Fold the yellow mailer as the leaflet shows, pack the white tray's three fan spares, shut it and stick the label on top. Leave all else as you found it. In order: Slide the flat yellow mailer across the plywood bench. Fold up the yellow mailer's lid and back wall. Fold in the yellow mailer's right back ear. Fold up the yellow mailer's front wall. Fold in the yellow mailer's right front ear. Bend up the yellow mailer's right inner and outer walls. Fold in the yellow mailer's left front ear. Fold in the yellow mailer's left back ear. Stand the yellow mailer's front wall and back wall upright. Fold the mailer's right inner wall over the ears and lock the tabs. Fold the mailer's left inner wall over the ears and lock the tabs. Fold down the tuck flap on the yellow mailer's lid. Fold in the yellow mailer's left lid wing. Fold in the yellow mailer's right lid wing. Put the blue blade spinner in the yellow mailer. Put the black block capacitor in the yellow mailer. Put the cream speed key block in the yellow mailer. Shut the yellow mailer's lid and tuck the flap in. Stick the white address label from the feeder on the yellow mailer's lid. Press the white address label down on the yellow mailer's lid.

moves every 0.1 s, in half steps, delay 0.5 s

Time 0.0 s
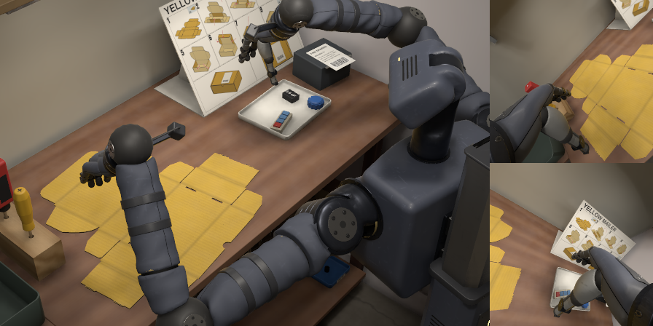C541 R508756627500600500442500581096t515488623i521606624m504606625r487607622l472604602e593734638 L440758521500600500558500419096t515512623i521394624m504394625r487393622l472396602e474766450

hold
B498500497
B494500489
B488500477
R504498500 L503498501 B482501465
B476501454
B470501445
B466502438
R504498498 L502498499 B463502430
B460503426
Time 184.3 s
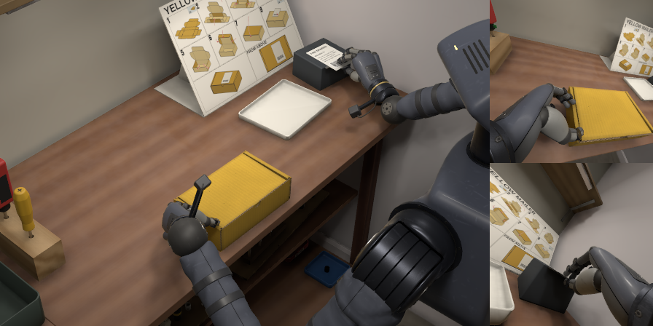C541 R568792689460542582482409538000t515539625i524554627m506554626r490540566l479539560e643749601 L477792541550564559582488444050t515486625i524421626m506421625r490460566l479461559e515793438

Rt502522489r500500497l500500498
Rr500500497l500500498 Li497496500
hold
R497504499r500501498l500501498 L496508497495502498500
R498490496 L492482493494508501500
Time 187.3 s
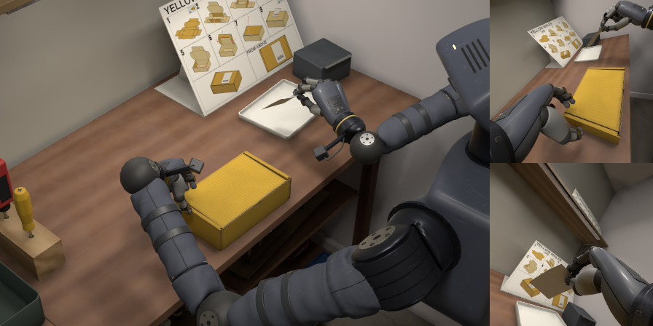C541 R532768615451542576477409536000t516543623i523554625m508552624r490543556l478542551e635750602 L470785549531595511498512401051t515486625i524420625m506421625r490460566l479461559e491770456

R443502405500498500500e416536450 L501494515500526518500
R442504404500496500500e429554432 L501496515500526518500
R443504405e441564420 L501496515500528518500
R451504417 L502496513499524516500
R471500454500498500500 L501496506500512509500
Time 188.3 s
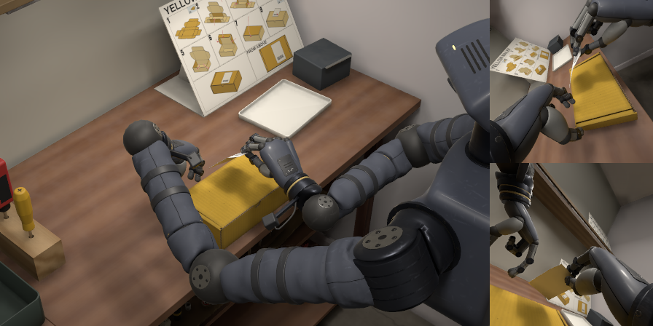C541 R502770566448542574476409535000t516543623i523554625m508552624r490543556l478542551e594774578 L469783557502600502450502414051t515486625i524420625m506421625r490460566l479461559e488759470

hold
R502498499 L502500499
hold
L501500497
R500498500
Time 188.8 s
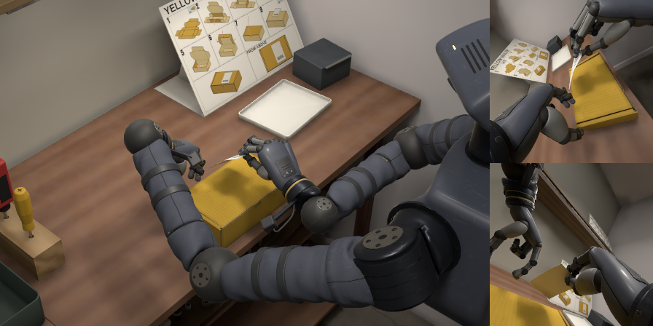C541 R501770566447542574476409535000t516543623i523554625m508552624r490543556l478542551e592774577 L469783557501600502450502414051t515486625i524420625m506421625r490460566l479461559e488758470

hold
R500500500t501520491 Lt500498500i500502500m500502500
R498510505 L508498507t500495500i500505500m500505500
R494522512 L518500518i500505500m500505500
R494528512 L525500524t500495500i500505500m500505500
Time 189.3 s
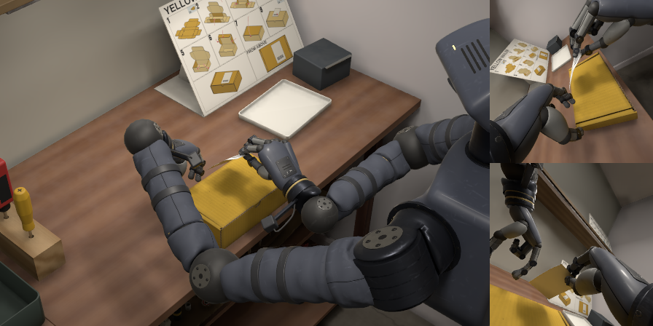C541 R502770566447542574476409534000t516543623i523554625m508552624r490543556l478542551e592774577 L469783556501600502450502414051t515486625i524420625m506421625r490460566l479461559e488758470

R498530505 L526500525t500496500i500504500m500504500
R506530495 L525500524t500498500i500501500m500501500
R514528487500502500500 L525500524t500490498i500505499m500505498r500500499l500500499
R517528485 L525500524t500499500i500501500m500501500r500500501l501500500
R515530486500500500500 L523500524r500500501
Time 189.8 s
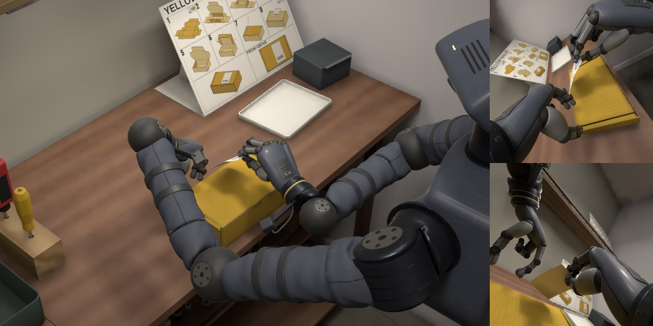C541 R501773567448542574476409534000t516543623i523553625m508552624r490543556l478542551e593775576 L472783559502600502450502414041t515481625i524426625m506426625r490460566l479461559e489759472

R514530489e518524482 L524500526t500503501m500498501l500500501
R513532489e522526481 L526500525
R507524492 L542510535
L558522552
L553530545r500500499
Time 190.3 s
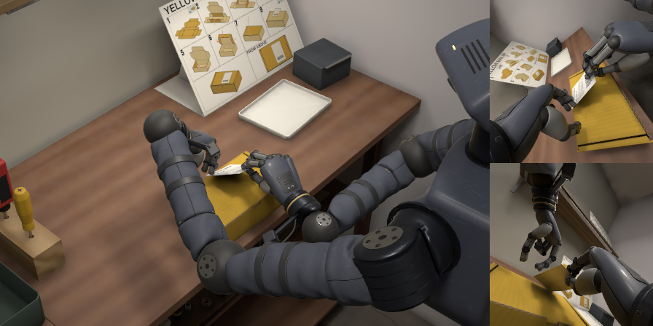C541 R503780565448542574476409535000t516543623i523553625m508552624r490543556l478542551e595778574 L478783565501600502450502414031t515476624i524429625m506430625r490460566l479461559e491759476

L528530522
L508530503
L500530496
L501522497
R503500501i498489495
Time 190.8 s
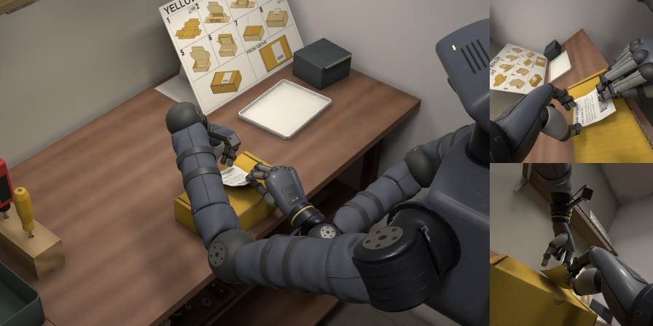C541 R505786563448542574476409534000t516543623i523553625m508552624r490543556l478542551e598782571 L489786575502600502450502414034t515478625i524429625m506429625r490460567l478461560e495759482

Lt499501500
hold
R498500501i497491496m497486491 L499516498
hold
R501500502
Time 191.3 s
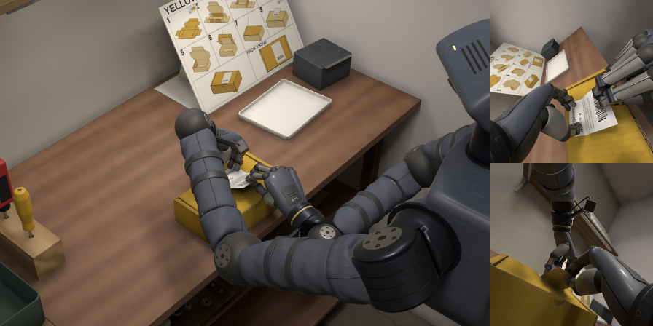C541 R505786563448542574476409534000t516543623i523552625m508553624r490543556l478542551e598782571 L491791577501600502450502414034t515477624i524429625m506429625r490460566l478461560e498762484

hold
Lm501500500
Rt501511496i499495498m499493496
Rt501500500i501500500m500499500
Rt500498500i500502500m500501500 Lt499501500
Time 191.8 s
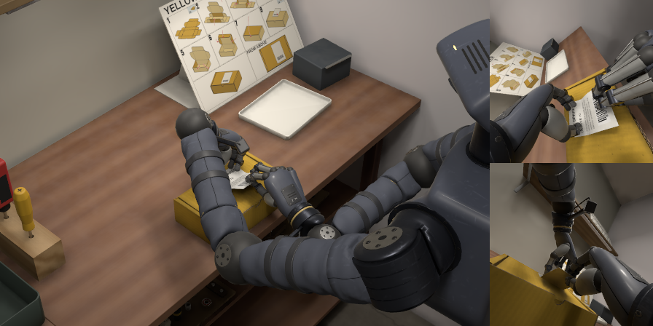C541 R505786563448542574476409534000t515543623i523552625m507553624r490543556l478542551e598782571 L491791577501600502450502414034t515478624i524429625m506429625r490460566l478461560e498762484

Rt500497500i500503500m500503500
Rt499497500i499504500m500504500 Lt499501501
Rt499492500i500508500m500508500r500499502l500499501
Rt498485500i500512500m500511500r500498504l501497503 Lm499499500
Rt498484500r500499503l500499504
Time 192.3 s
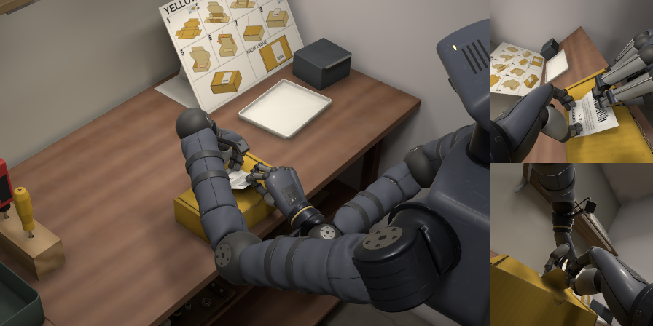C541 R505786563448542574476409534000t516541624i523553625m507554625r490543556l478542551e598782571 L491791577501600502450502414034t515478624i524429625m507429625r490460566l478461560e498762484

Rt498487500i501506501m499506501r500499506l500499503
Rt499492500l501499505
Rt499496500r500499505
Rt499499500r500500502l501500504
Rt499501500r500500502l500500502
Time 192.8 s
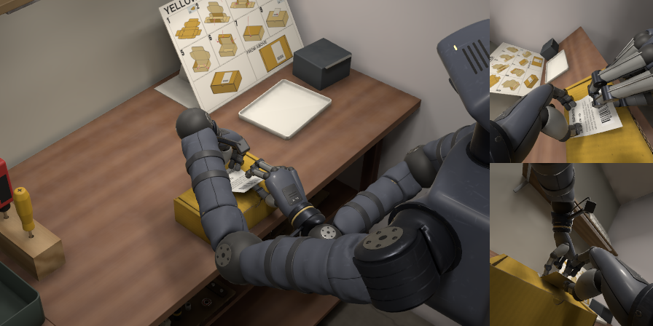C541 R505786563448542574476409534020t516529624i523564625m507564625r490541559l478540553e598782571 L491791577501600502450502414034t515478625i524429625m506429625r490460566l478461560e498762484

Rt499503500
Rt499503501
Rt499504501 Lt499501500
Rt499503500
R497504504t499503500
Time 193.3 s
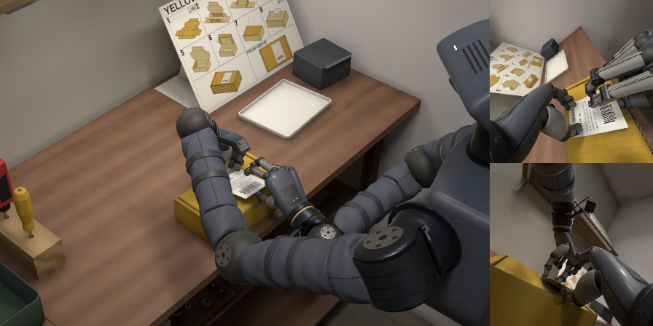C541 R505786563448542574476409535033t515519624i524568626m506568626r490540565l479539559e598782571 L491791577501600502450502414034t515478625i524429625m506428625r490460566l478461560e498762484

Rt499503500
hold
hold
hold
R510498493t498500499
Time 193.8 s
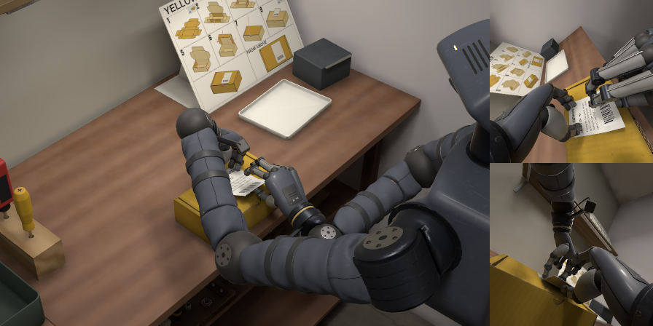C541 R505786563448542574476409535028t515524625i524568626m506568626r490540566l479539560e598782571 L491791577501600502450502414034t515478624i524429625m506428625r490460566l478461560e498762484

R523496482e517514489
R529494477e524522482
R526494476t501499500e523520482
R524494477e522522481 Lt499500500
R523494478e523524478
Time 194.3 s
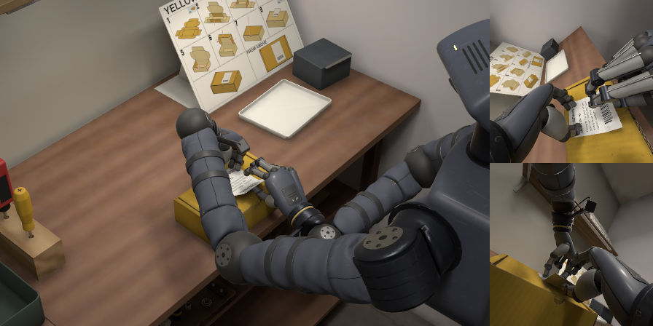C541 R505786563448542574476409535026t515527625i524568626m506568626r490540566l479539560e598782571 L491791577501600502450502414034t515478624i524429625m506428625r490460566l478461560e498762484

R514498487e516516483
hold
Lm501501500
hold
R498506501499500498500t500503501i500495500m500495500
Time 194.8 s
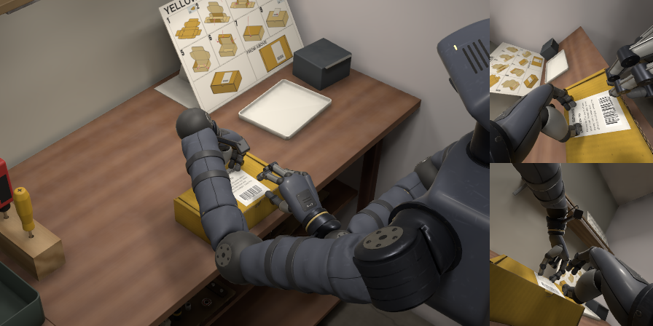C541 R513784557448542574476409535027t515526624i524568626m506568626r490540566l479539560e604787567 L492791577501600502450502414035t515478624i524429625m506428625r490460566l478461560e498762484

R501526497489496492500t500504501m500494500
R506550495480492485500t500505500 Lt500500501m500500501
R508562494476492483500t501507498i499495499m500496499r500500499l500500499
R505560497478492482500t500502500i500499500m500500499r499500500l501500500e521506501
R495552504482492486500m500501500r499500500e512500507
R488540512489494492500r500500501 L500516496m499499500
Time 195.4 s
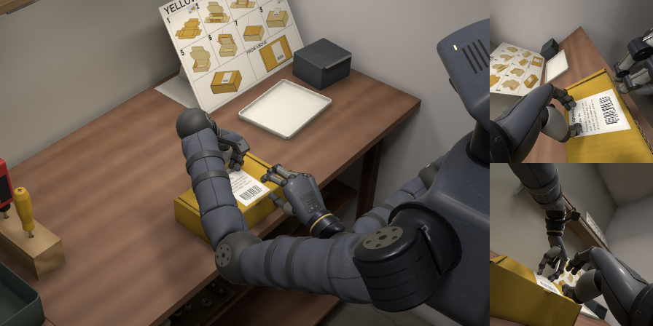C541 R514785555448543574475410535023t515527625i524565626m506565626r490540566l479539560e607789565 L492791577501600502450502414034t515478624i524429625m507429625r490460566l478461560e498762484

R489524510494498496500t500499500 L513516485
R495508504 L525518474
L534518466499502498500
L535518463t506502501
L534518466t507503501m501500500
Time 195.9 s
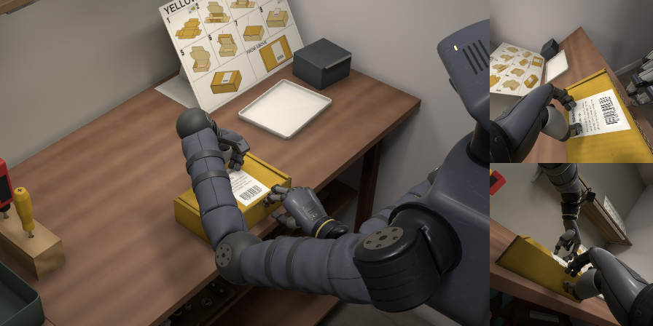C541 R515799554450562561461421548015t515532625i524562626m506562625r490540566l479539559e611791565 L492791577501600502450502414034t515478625i524429625m507429626r490460566l478461560e498762484

L534518466t508503501
L534518466t509504501
Rm501502501 L533516466t509504500
Rm501503501 L524516477493500503500t509504500
L512514492488500508500t508504500
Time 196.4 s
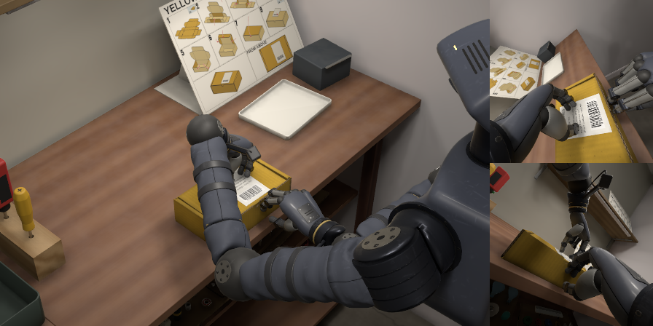C541 R514802554451564559460423550015t515531625i524562626m506561625r490540567l479539560e612791565 L498791571500600502449502414032t510476624i524429625m506429626r490460566l478461560e498767478

L490514511489500505500t502502500
L470514526t496499500
Rm500503501 L456512532t495498500m499497501
Rm499500500 L453512536t496498500i500497501
Rm499499500 L454512538m499496501
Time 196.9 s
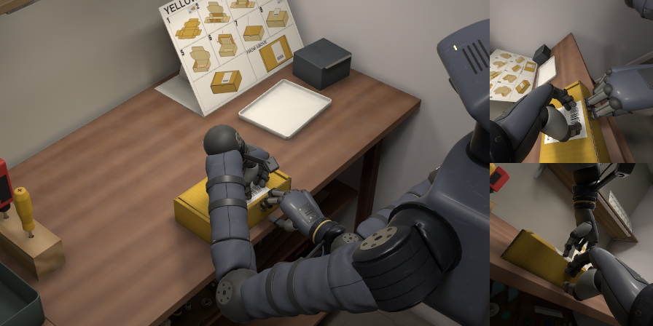C541 R514802555451564559460423550015t515531625i524562626m506561625r490540567l479539560e612791565 L506792563499600501449500414034t518478624i523429625m507430625r490460566l478461560e499772471

L456510537i500496501
Rm500499500 L456510537
L457510534m500497502
L470510521i500497501
Li500497501m501497502
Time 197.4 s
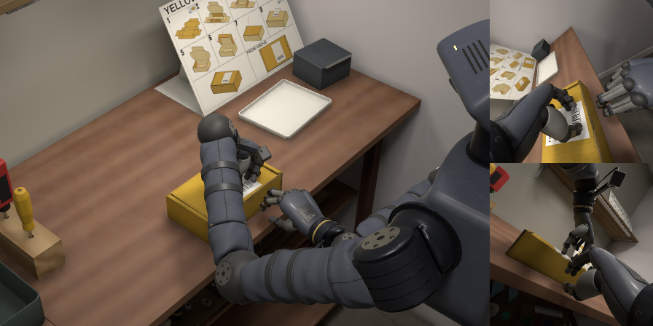C541 R514802555451564559459423550017t515531625i524562626m507564626r490540567l479539560e612791565 L500791570497600497449496414033t516478624i524431625m506431624r490460566l478461560e498767479

R498502501
hold
R504496503t500496500i500504500m500503500 L496506495498498501500
R530470512498494496500t500488500i500512500m500512500 L489478481500494500500
R555444527497488495500t500484500i500516500m500516500 L477450462504490498500
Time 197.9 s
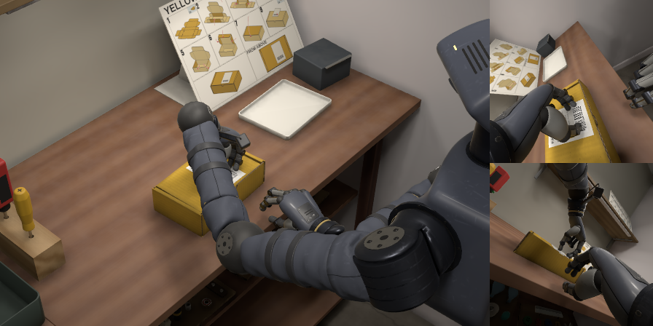C541 R514802555451564559459423550016t515531624i524562626m506563626r490540567l479539560e612791565 L490791578497600497449496414034t515478624i524429625m506429625r490460566l478461560e498758487

R555438545494478492500e570452581 L466446439511484495500i500502499m500501499
R539446559490470489500e577430596 L457464416514478493500m500502499
R529452573489466487500e584406600 L448478407516476492500m500502499
R525452584489466487500e589390592 L447480408517476494500
R521452594489468487500e589380579 L449480409517476494500
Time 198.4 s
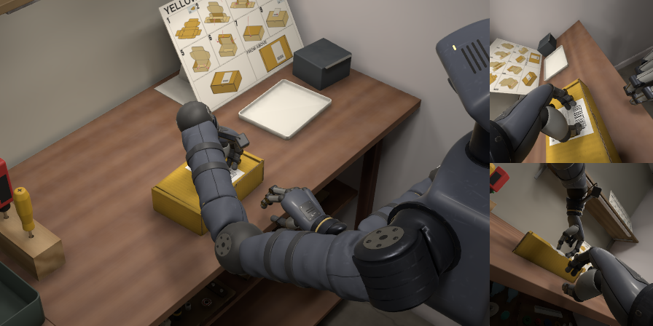C541 R517799556451565558458424549025t515527625i524567626m506567626r490540567l479539560e614790567 L489790577497600497450496413037t515478624i524426626m507426627r490460566l478461560e497759486

R517454600491472486500e582380558 L451480408516476492500
R513454605491476486500e571386541 L449480409516476492500
R509458598492480488500e557402526 L452482414516478492500
R507474561 L469490446509486496500
R504490522499496498500
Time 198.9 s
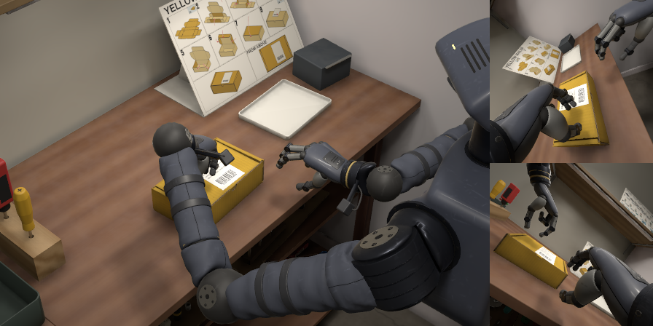C541 R527785572445574538439433541049t515514624i524579626m506579626r490540567l479539560e635770591 L477780557501599511468510406035t515478624i524428625m507428626r490460566l478461560e490767463

L501500502500500500500
hold
hold
hold
hold
